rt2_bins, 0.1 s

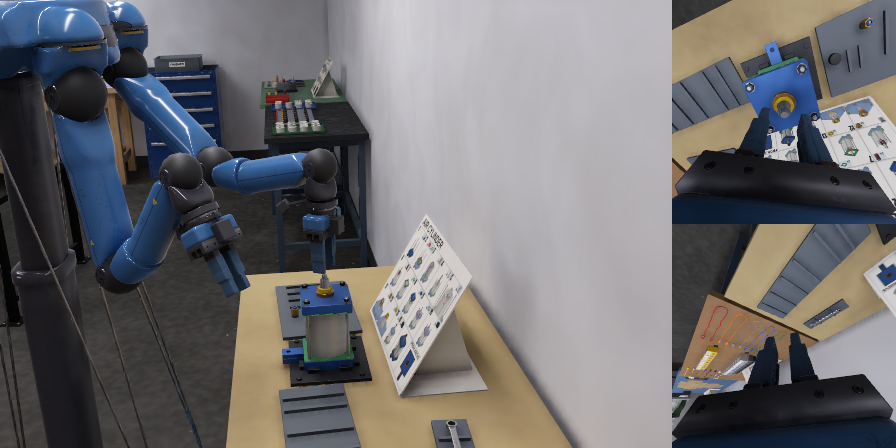R 382 -469 332, 39 -33 -86, 64 77 -1, 19. L 549 -170 245, 0 0 -100, 48 88 0, 38. Base. Camera 504 -1656 843, 5 95 -32, 100 -6 -3

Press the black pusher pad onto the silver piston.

0 128 128 128 128 128 128 204 128 128 128 128 128 128 152 128 128 128
